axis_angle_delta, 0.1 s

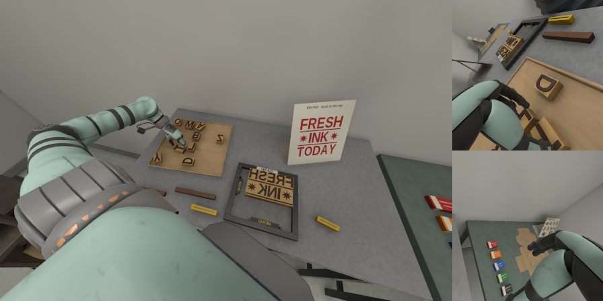R 398 -302 1460, 0 0 -100, 77 -64 0, 81, tips 13 -10 103, 18 89 104, 3 90 105. L 307 497 938, -1 1 -100, -27 96 1, 37, tips 12 -5 104, 13 -73 105, 5 -36 62. Base. Head 35 50. Camera 72 46 1473, 50 37 -78, 58 -81 -2

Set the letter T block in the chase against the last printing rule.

right position: 0.0 0.0 0.0
left position: -0.1 1.2 -0.1; rotation: -0.14 -0.08 0.99 2.4; gripper: 3.7; thumb: 0.0 -0.1 0.0; index: 0.0 0.0 0.0; middle: 0.0 0.0 0.0
base: 0.0 0.0 0.0
head: -0.1 -0.1
